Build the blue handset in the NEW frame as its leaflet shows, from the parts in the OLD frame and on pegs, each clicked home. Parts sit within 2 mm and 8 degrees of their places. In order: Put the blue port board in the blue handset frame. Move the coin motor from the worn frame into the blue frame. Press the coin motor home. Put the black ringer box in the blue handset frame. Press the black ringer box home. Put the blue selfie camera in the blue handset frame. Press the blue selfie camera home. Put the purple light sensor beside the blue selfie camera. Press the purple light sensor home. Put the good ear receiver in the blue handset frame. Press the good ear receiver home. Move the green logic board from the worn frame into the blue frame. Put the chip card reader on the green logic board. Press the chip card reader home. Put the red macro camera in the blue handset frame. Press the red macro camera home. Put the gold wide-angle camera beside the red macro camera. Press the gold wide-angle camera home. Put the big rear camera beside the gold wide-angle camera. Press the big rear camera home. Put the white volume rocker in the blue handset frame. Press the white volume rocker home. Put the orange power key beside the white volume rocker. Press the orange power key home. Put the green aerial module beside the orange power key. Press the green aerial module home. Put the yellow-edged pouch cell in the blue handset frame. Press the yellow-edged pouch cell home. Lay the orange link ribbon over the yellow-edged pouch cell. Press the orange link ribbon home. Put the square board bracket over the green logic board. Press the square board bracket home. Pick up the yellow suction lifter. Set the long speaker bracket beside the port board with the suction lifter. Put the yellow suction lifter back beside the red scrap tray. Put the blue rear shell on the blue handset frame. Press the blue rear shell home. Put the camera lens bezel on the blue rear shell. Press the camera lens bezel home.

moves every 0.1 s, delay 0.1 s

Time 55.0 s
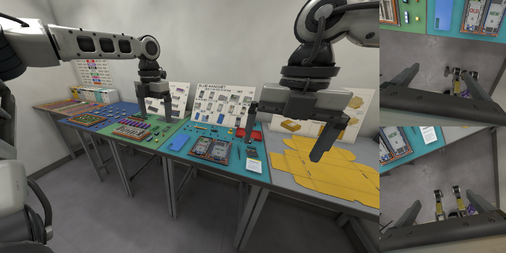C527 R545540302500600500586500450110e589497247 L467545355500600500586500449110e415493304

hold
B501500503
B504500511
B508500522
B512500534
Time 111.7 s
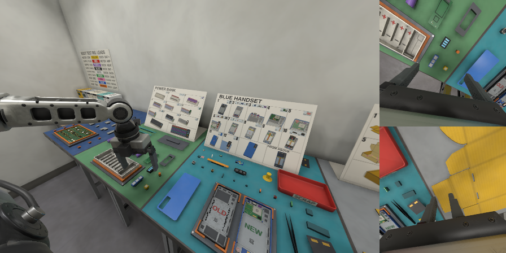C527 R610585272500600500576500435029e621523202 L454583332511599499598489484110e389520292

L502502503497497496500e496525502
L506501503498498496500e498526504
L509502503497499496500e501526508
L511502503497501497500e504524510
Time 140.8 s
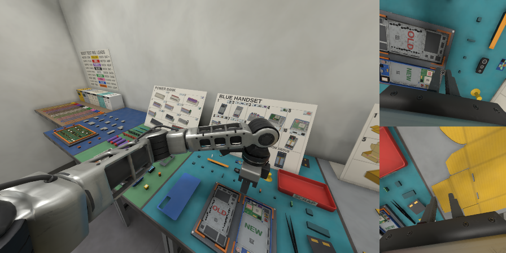C527 R610585272500600500576500435029e621522202 L548594313499600500551500586013e478552322

L530506471
L519508482
L508509492
L502508498
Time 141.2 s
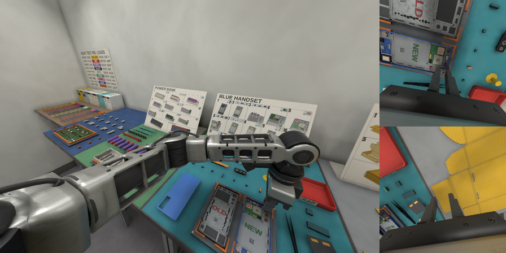C527 R610585272500600500576500435029e621522202 L557597304499600500551500586013e488553317

L500506500
L500504500
hold
hold
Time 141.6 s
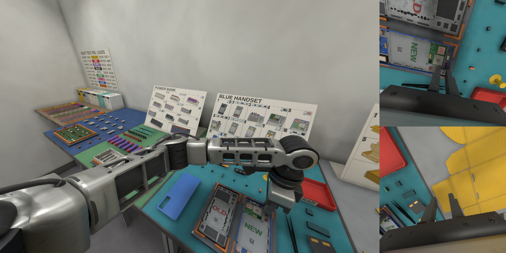C527 R610585272500600500576500435029e621522202 L557599304500600500551500586013e487554317

hold
L500500500500500500510
L500500500500500500506
hold
hold
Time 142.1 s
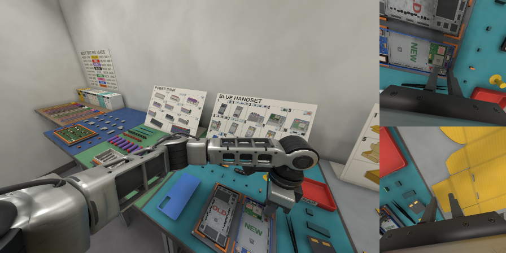C527 R610585272500600500576500435029e621522202 L557599304500600500551500586019e487554317

L500499500
L500498500
L501498504
L504499510
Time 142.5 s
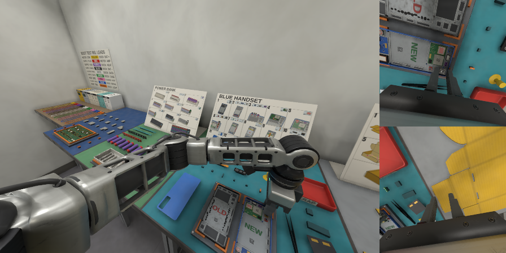C527 R610585272500600500576500435029e621522202 L558598304500600500551500586019e488554317

L505500511
L503501506
L500503502
L500505500
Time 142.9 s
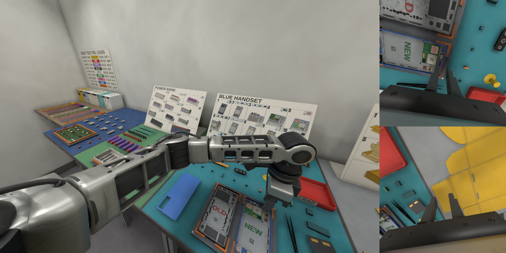C527 R610585272500600500576500435029e621522202 L559598307500600500551500586019e488553317

L500505500
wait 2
L500499500
L499494501500501500500
L495489509500506500500
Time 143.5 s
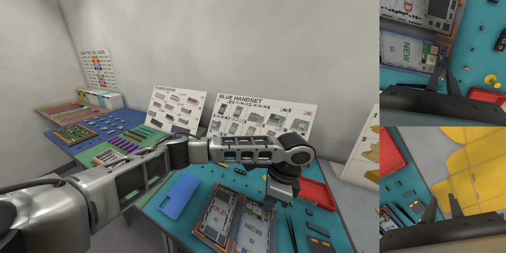C527 R610585272500600500576500435029e621522202 L559598307500600500552500586019e488553317

L489488521500512500500
L481491538500522500500
L474493550500530500500
L471495556500533500500e470487515
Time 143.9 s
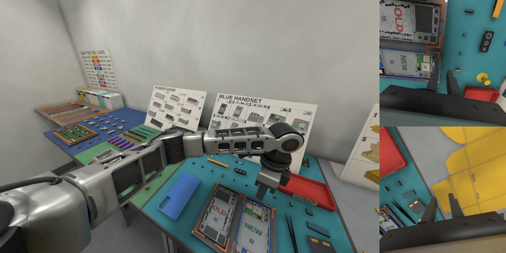C527 R610585272500600500576500435029e620522202 L554595316500600500566500575019e483551320

L471498556500534500500
L471499556500534500500
L471500556500534500500
L472500557500534500500
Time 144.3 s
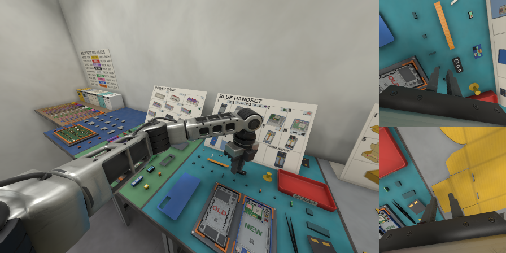C527 R610585272500600500576500435029e621522202 L542593340500600500594500535019e472546325

L472501555500534500500
L474503549500531501500
L479504541500526500500
L487506527501517500500
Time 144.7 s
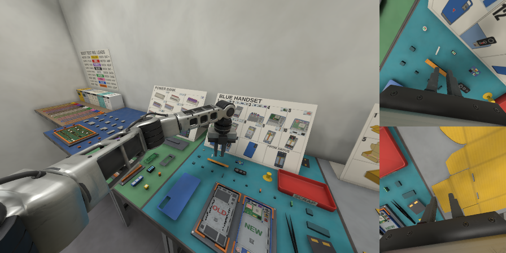C527 R610585272500600500576500435029e621522202 L530594363500600500599500488019e468544327

L493507514501509500500
L498506505
hold
hold
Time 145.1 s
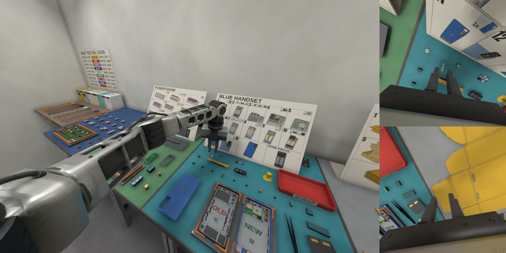C527 R610585272500600500576500435029e621522202 L527596371500600500596500472019e470544326

hold
hold
L500506500500501500495
L500512500
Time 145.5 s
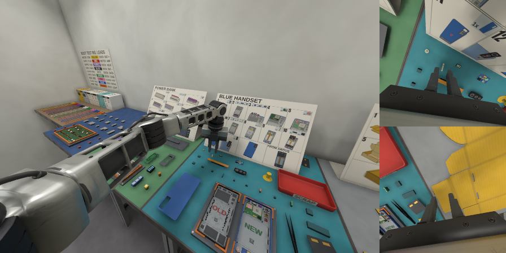C527 R610585272500600500576500435029e621522202 L527596371500600500596500472017e470544326

L500514500
L501512500
L501509500
L500506500
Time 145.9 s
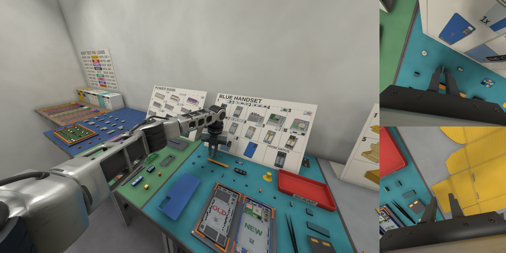C527 R610585272500600500576500435029e621522202 L527602371500600500596500471014e470546326

hold
hold
hold
L500500499500500500486
hold
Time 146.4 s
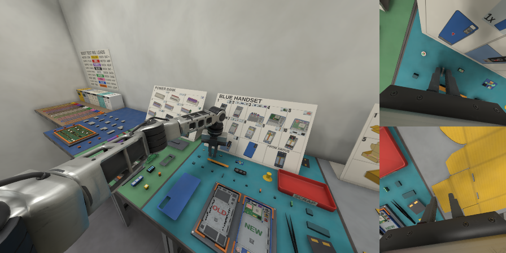C527 R610585272500600500576500435029e621522202 L527603371500600500596500471005e470547326

L500500500
hold
L500494500
L500483500
L502478495e497487503
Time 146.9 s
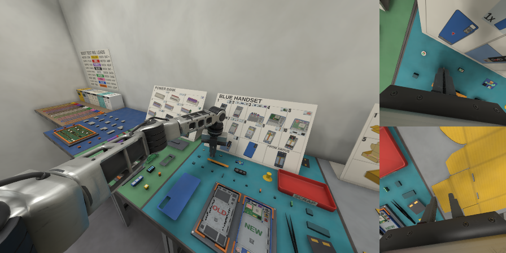C527 R610585272500600500576500435029e621522202 L527601371500600500596500471003e470546326

L505482485500501500500
L509489470500503501500
L513492456500504500500
L517495446500505500500
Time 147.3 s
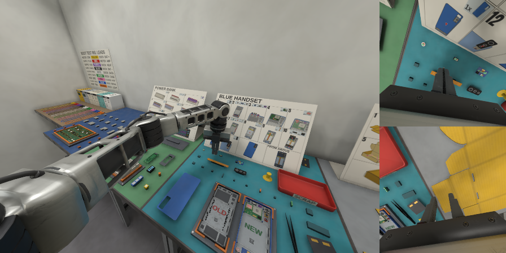C527 R610585272500600500576500435029e621522202 L530594362500600501595500468003e466544327

L517498443499505500500
L518500443499505500500
L518500443499505500500e509503498
L519500443499505500500
